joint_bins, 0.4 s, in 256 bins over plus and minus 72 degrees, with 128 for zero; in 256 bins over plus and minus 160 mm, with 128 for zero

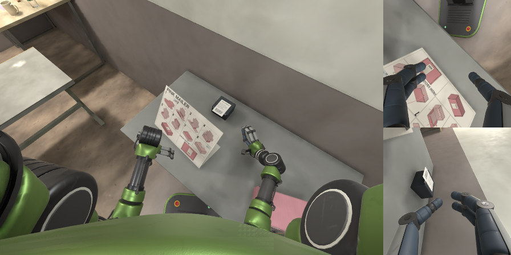R joints 26 -16 97 45 -57 -66, 517 -240 182, 91 41 -5, 7 -5 100, 16, tips 0 -17 146, 12 16 147, -12 16 146. L joints -8 -19 122 -20 -106 -86, 338 176 167, 1 -35 -94, -3 94 -35, 82, tips 0 51 145, 12 -48 147, -12 -49 146. Torso joints 784. Base. Camera 96 9 971, 46 4 -89, 9 -100 0

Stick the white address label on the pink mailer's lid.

129 128 128 128 128 127 33 128 128 128 128 128 128 128 128 128 127 128 128 128 128 129 166 128 128 128 128 128 128 128 128 128 128 143 162 131
